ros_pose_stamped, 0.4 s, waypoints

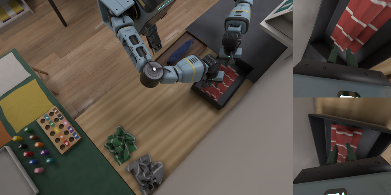R 596 -46 79, 38 15 -91, -82 -41 -41, 27. L 580 136 79, 38 14 -92, -82 -41 -40, 26. Base. Camera 607 -602 1004, -23 23 -94, 70 71 0
right_pose: {position: {x: 0.5959, y: -0.0457, z: 0.0786}, orientation: {x: -0.830, y: 0.517, z: -0.122, w: 0.169}}
right_gripper: {position: 0.0265}
left_pose: {position: {x: 0.5803, y: 0.1365, z: 0.0791}, orientation: {x: -0.830, y: 0.518, z: -0.126, w: 0.163}}
left_gripper: {position: 0.0265}
base: {forward: 0.0000, left: 0.0000, turn_left: 0.000}

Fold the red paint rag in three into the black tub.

right_pose: {position: {x: 0.5792, y: -0.0530, z: 0.0814}, orientation: {x: -0.929, y: 0.330, z: -0.135, w: 0.097}}
left_pose: {position: {x: 0.5626, y: 0.1390, z: 0.0820}, orientation: {x: -0.929, y: 0.334, z: -0.134, w: 0.089}}
base: {forward: 0.0000, left: -0.0001, turn_left: 0.000}
